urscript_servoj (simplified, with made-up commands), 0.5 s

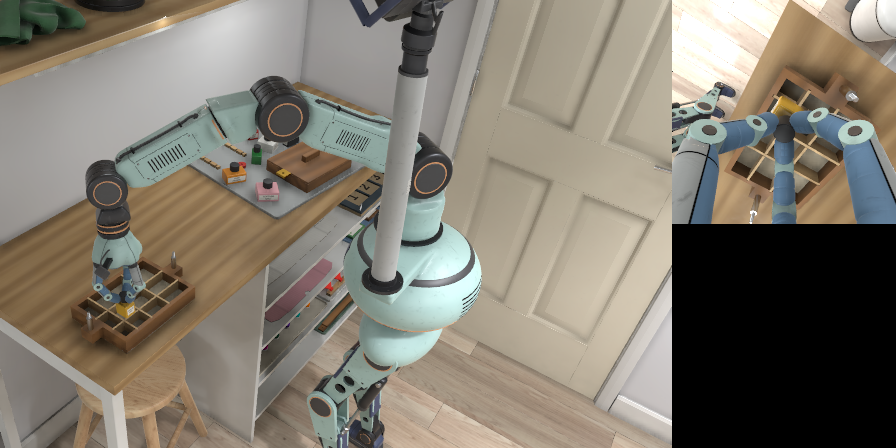R joints -55 57 59 6 65 50, 338 555 133, -15 5 -99, 99 5 -15, 12, tips 0 -14 144, 13 7 145, -12 7 144. Torso joints 321. Base. Camera -457 1204 1115, 37 -71 -60, -83 -54 13
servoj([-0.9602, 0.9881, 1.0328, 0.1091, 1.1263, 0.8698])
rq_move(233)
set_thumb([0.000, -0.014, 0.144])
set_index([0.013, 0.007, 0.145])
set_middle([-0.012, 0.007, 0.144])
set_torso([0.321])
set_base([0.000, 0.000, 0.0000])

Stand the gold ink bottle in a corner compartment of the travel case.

servoj([-0.9686, 1.0466, 1.0017, 0.1224, 1.0979, 0.8355])
rq_move(255)
set_thumb([0.000, -0.001, 0.137])
set_index([-0.006, -0.003, 0.132])
set_middle([0.008, -0.001, 0.132])
set_base([0.000, 0.000, 0.0001])
